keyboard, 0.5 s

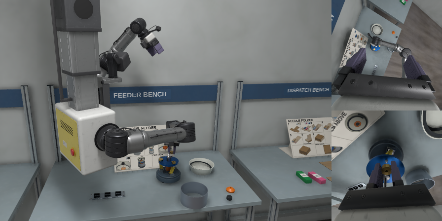R 52 753 1558, 0 100 0, 99 0 -15, 22. L -49 118 1525, 59 80 8, 40 -20 -90, 94. Base. Camera 922, 0 29 96, 100 -2 0

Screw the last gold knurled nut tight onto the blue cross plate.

R> a1 f22 q1 x21
